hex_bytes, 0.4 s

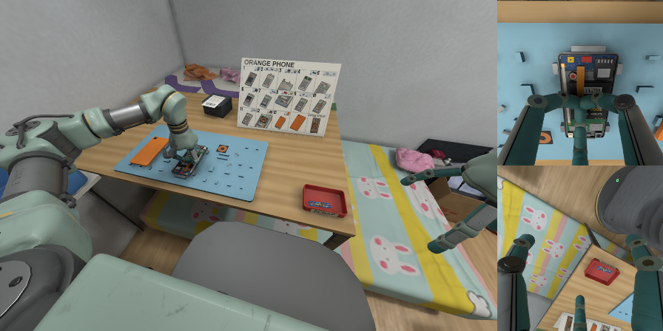R 377 301 141, 0 100 0, -97 0 26, 142, tips 0 -82 147, 71 41 147, -71 41 147. L -223 470 441, 0 100 0, -96 0 -27, 0, tips 0 8 133, 6 -4 134, -7 -4 134. Base. Camera 499, 0 75 66, 100 0 0

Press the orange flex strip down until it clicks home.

8007FB80180080080000080080080080080080080080080080C7FE87B800800800FFF80080080080080080080F80E7F7800800800
